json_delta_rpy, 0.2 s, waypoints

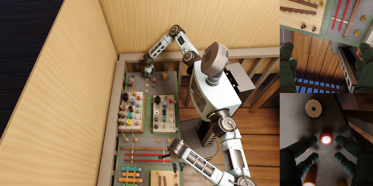R 321 -504 850, 0 1 -100, -70 -72 -1, 31, tips 19 -24 131, 19 24 131, -19 24 131, -19 -23 131. L 340 299 1120, 0 0 -100, 0 -100 0, 112, tips 19 66 131, 19 -66 131, -19 -66 131, -19 66 131. Base. Camera 447 482 2176, 0 -53 -85, -97 19 -12

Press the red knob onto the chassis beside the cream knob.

{"right": {"position": {"x": 0.2, "y": 0.0, "z": -5.4}, "rotation": {"roll": -0.1, "pitch": -0.1, "yaw": 0.0}, "grip": 0.22, "thumb": {"thumb_x": 0.0, "thumb_y": 3.9, "thumb_z": 0.0}, "index": {"index_x": 0.0, "index_y": -3.9, "index_z": 0.0}, "middle": {"middle_x": 0.0, "middle_y": -4.9, "middle_z": 0.0}, "ring": {"ring_x": 0.0, "ring_y": 3.7, "ring_z": 0.0}}, "left": {"position": {"x": 0.0, "y": -0.1, "z": 0.0}, "rotation": {"roll": 0.0, "pitch": 0.1, "yaw": 0.0}}}
